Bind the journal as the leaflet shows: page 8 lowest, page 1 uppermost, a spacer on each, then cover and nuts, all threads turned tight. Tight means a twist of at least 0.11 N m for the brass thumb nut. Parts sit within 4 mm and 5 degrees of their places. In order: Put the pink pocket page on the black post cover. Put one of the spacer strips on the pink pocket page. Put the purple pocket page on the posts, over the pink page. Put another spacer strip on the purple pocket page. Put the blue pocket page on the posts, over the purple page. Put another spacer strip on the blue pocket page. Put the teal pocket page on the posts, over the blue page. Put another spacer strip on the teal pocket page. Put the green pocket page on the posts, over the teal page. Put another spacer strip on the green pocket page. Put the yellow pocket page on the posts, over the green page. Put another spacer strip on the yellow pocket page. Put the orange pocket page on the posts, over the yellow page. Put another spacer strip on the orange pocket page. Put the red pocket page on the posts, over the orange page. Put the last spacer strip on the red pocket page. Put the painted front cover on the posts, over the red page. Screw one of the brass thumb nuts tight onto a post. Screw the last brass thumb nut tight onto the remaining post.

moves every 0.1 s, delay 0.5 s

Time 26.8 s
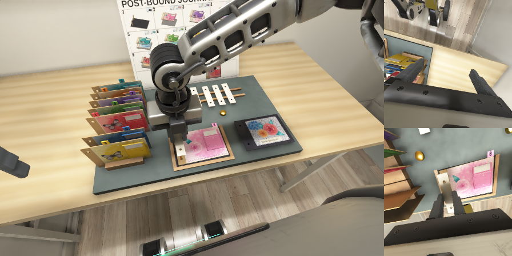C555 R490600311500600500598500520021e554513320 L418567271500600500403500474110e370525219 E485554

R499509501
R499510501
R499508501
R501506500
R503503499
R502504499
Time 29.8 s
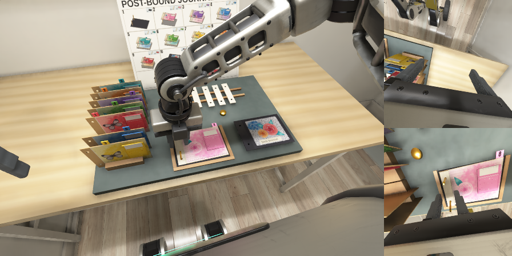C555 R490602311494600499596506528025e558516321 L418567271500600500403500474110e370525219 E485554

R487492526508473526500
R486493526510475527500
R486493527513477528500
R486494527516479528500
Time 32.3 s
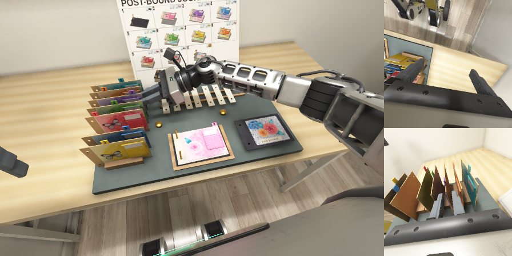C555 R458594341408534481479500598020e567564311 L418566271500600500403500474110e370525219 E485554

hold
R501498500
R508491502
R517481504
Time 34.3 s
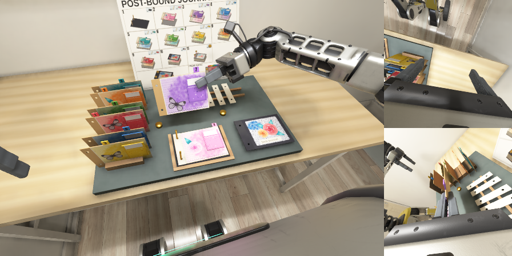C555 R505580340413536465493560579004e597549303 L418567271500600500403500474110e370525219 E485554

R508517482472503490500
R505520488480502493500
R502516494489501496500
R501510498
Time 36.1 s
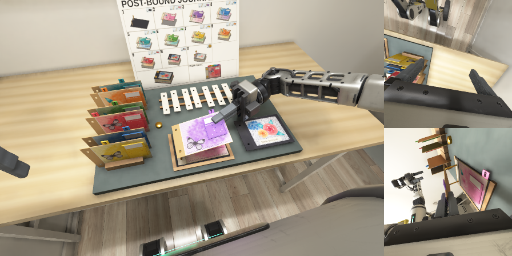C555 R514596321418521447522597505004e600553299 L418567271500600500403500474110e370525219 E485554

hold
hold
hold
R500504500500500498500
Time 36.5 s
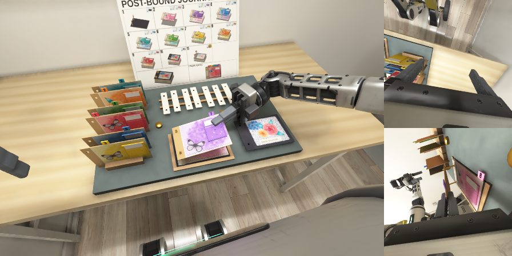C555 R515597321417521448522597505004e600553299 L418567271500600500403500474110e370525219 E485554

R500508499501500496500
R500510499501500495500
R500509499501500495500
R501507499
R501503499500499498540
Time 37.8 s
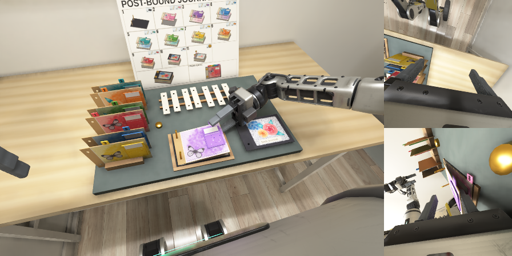C555 R514602320419528448529595506053e599553299 L418567271500600500403500474110e370525219 E485554

R520493524507503485500
R515492529512505475500
R511492536514506470500
R511494542515506468500e491471516
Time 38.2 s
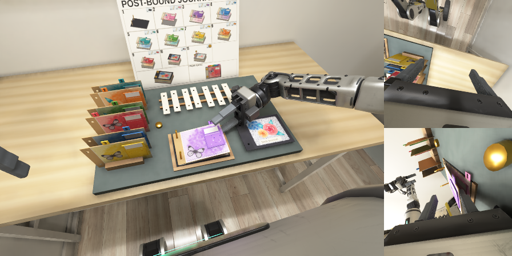C555 R518602322419529448530595507053e600552299 L418567271500600500403500474110e370525219 E485554

R510497547516506467500
R510499550517507466500
R509504548516507466500
R509508544516507467500
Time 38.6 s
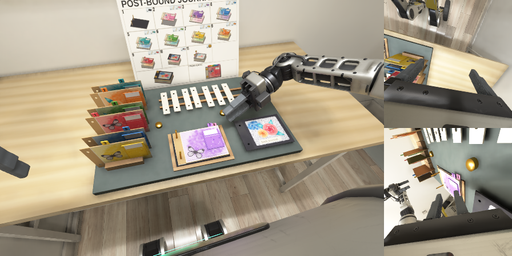C555 R526599333429556458555582516029e603542300 L418567271500600500403500474110e370525219 E485554

R508513536514506472500
R505517527510504479500
R502516515506502488500
R501512505502501495500
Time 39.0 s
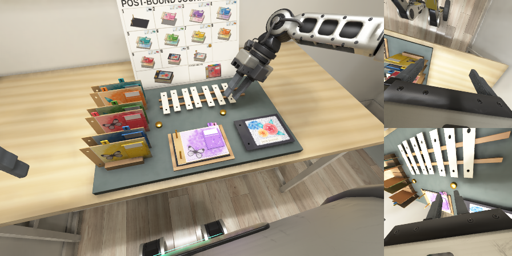C555 R531597354463591481588541524029e593532310 L418566271500600500403500474110e370525219 E485554

R501506501
R500503500
hold
hold
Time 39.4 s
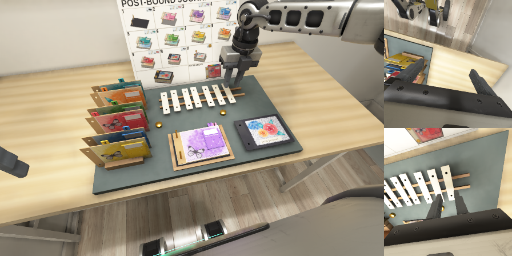C555 R534603368498600499598502521029e581530316 L418566271500600500403500474110e370525219 E485554

R500506500
R499513500
R499517500
R500516500
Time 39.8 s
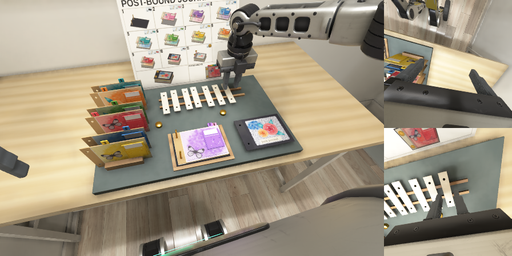C555 R534605369500600500598500520029e580531317 L418566271500600500403500474110e370525219 E485554

R500510499
R500503499500500500472
hold
hold
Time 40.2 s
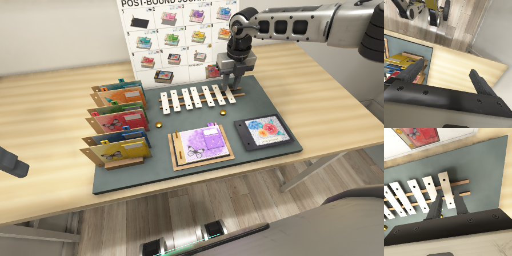C555 R534609369500600500598500520029e579533317 L418566271500600500403500474110e370525219 E485554

hold
R499499500
R498492498
R495485493
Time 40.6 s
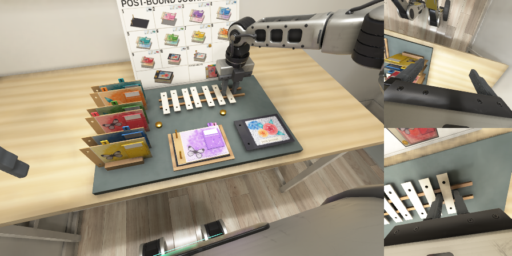C555 R534612368500600500598500520021e579534317 L418566271500600500403500474110e370525219 E485554

R487477481
R478473469
R472476460
R469482456e499485500
R467488454e495489502
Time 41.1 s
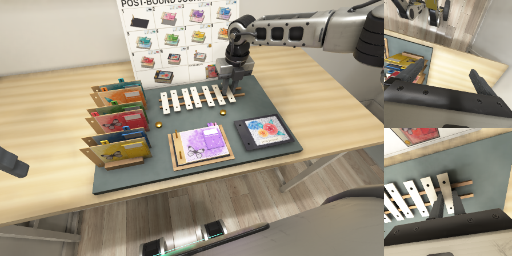C555 R533609367500600500598500520021e580532317 L418566271500600500403500474110e370525219 E485554

R465491453e490494504
R465494452e483494506
R465496452500499500500e479496507
R465498453e473500508
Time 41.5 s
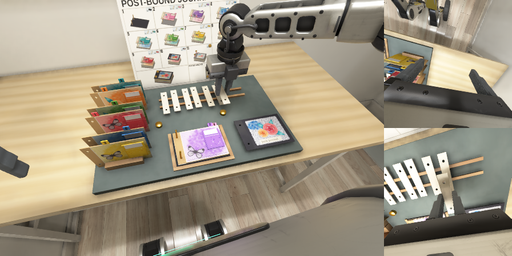C555 R521599351500600500598500520021e582526316 L418566271500600500403500474110e370525219 E485554

R465501454e470500508
R467506458
R471508465
R481507478
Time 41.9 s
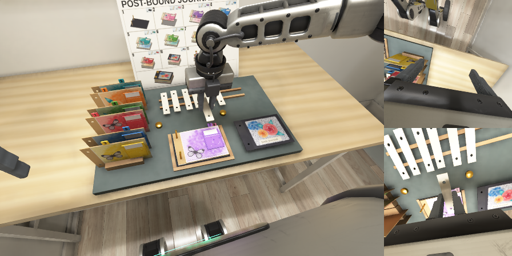C555 R506596331500600501598500521021e575523318 L418566271500600500403500474110e370525219 E485554

R492506490
R498504498
hold
R500500500
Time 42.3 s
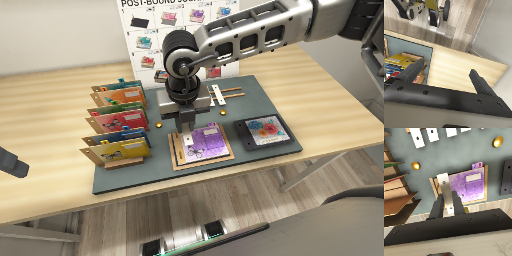C555 R492598313500600500598500521021e562524321 L418566271500600500403500474110e370525219 E485554

hold
hold
hold
R500505501
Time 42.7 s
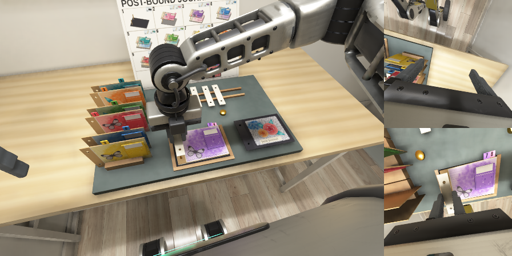C555 R490599311500600500598500521021e559526322 L418566271500600500403500474110e370525219 E485554

R500510501500501500500
R499511501
R499509501
R501506499
R503503498
R502503499
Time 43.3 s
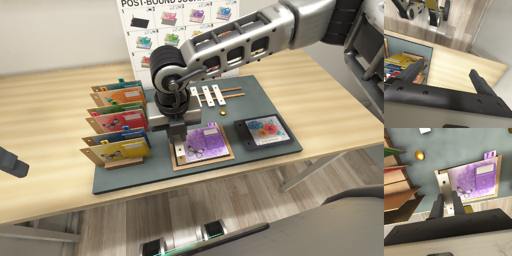C555 R490601311500600500598500520021e559527322 L418566271500600500403500474110e370525219 E485554

R499503501
hold
hold
hold
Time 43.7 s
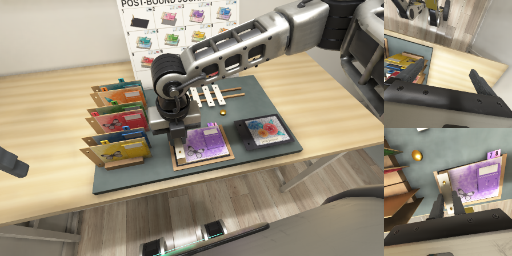C555 R490604311500600500598500520021e559528322 L418566271500600500403500474110e370525219 E485554

R501506499
R501512499
R501515499
R501513500
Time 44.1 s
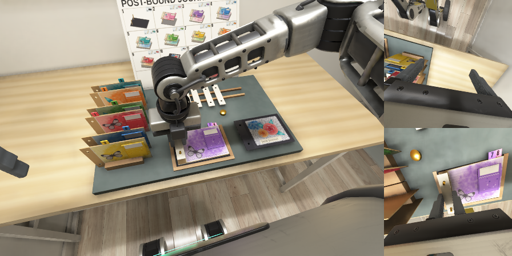C555 R490605311500600500598500520021e558529322 L418566271500600500403500474110e370525219 E485554

R501508499
R501503499499500499510
R501501499499500500509
R500500500500500500500
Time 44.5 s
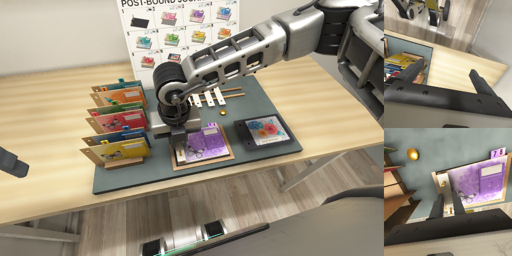C555 R490609311500600500598500520021e558531322 L418566271500600500403500474110e370525219 E485554

hold
R500499500
R500491501
R500481501500499501500
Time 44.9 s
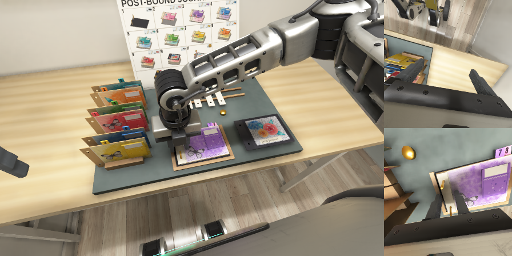C555 R491611310500600500598500520030e558532322 L418566271500600500403500474110e370525219 E485554

R499475500499494505500
R498473500498488509490
R496478500498480515500
R495485501499473520500e536500493
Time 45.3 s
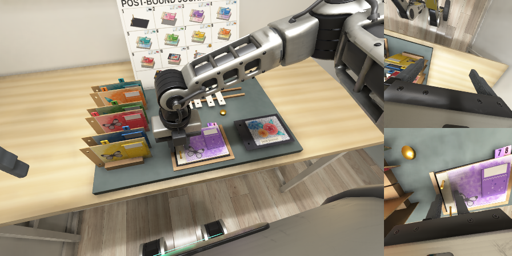C555 R491610310500600500598500520030e558532322 L418566271500600500403500474110e370525219 E485554

R495489501500471523500
R493490502502472524500
R492491502505473525500
R492492503508474526500
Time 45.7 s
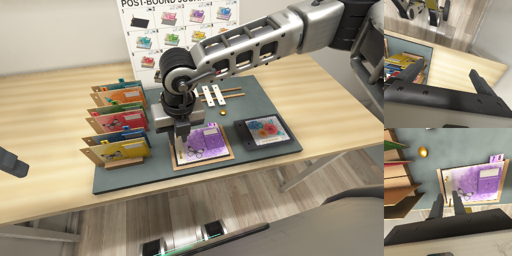C555 R490599310487599497592513537020e567528321 L418566271500600500403500474110e370525219 E485554

R492493502510475527500
R491493502512477528500
R491494503515479528500
R490495503518481528500
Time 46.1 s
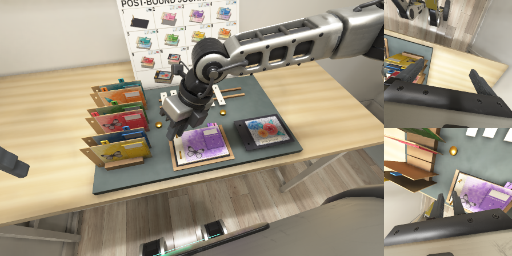C555 R487595311456589488559539571020e582532316 L418566271500600500403500474110e370525219 E485554

R489496502520484527500
R488497502520486526500
R486499501518489523500
R484502499516491520500
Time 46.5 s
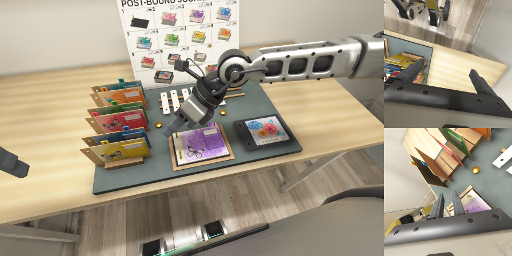C555 R483592312429568482515539591020e592541309 L418566271500600500403500474110e370525219 E485554

R486502498511495512500
R490502498505498505500
R495501499
hold
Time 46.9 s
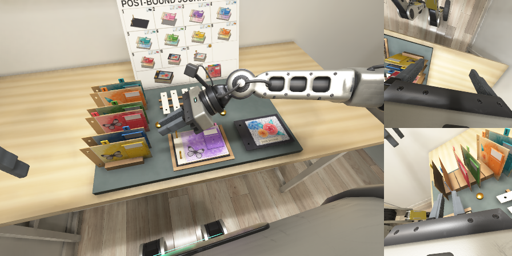C555 R478590313411543481485512598020e594554303 L418566271500600500403500474110e370525219 E485554

hold
R494503498
R487505497
R482507496
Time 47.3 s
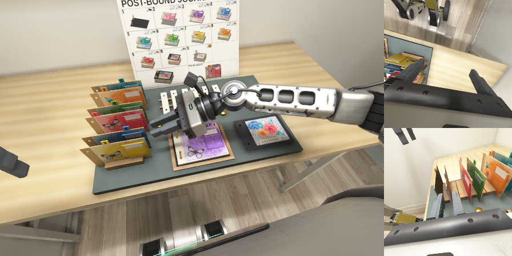C555 R473591313408534481480500598020e592561301 L418566271500600500403500474110e370525219 E485554

R480508496
R481507496
R485505497
R492503498500499500500
